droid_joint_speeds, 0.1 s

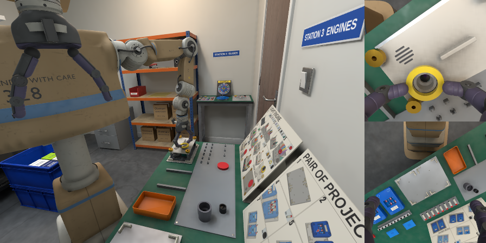R joints 133 -10 -91 86 -84 43 98, 284 10 1228, 0 0 -100, 0 100 0, 126, tips 0 -74 146, 0 74 147. L joints 19 100 -95 125 -14 -25 8, 57 487 855, 1 1 -100, -5 100 1, 43, tips 0 30 130, 0 -29 131. Torso joints 607. Base. Camera 674 -28 1287, -72 60 -34, 66 75 -7

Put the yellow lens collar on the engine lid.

[0.00, 0.00, 0.00, 0.00, 0.00, 0.00, 0.00, 0.00, 0.000, 0.000, 0.000, 0.000, 0.000, 0.000, 0.01, -0.02, 0.02, -0.02, -0.04, 0.00, 0.02, 0.78, 0.000, 0.000, 0.000, 0.000, 0.000, 0.000, 0.000, 0.000, 0.000, 0.00]
